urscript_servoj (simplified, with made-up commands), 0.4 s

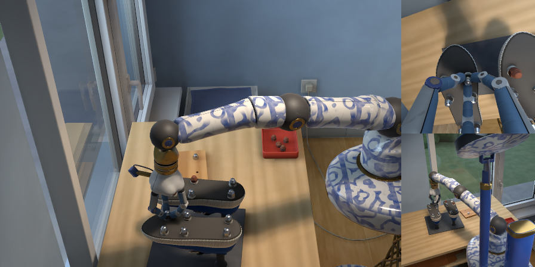R joints -25 65 -13 30 12 82 153, 677 243 177, 7 3 -100, -70 -71 -7, 14, tips 0 -15 146, 13 7 146, -13 7 145. Torso joints 588. Base. Camera 473 1354 1278, 7 -80 -60, -100 -5 -6
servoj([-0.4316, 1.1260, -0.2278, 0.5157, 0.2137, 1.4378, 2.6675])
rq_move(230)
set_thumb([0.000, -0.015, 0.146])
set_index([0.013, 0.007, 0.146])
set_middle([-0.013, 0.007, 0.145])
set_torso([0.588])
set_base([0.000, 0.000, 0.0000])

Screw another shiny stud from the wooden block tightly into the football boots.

servoj([-0.4209, 1.1105, -0.1647, 0.5410, 0.1502, 1.4202, 2.1521])
rq_move(217)
set_thumb([0.000, -0.020, 0.146])
set_index([0.018, 0.010, 0.146])
set_middle([-0.017, 0.009, 0.145])
set_base([0.000, 0.000, -0.0001])
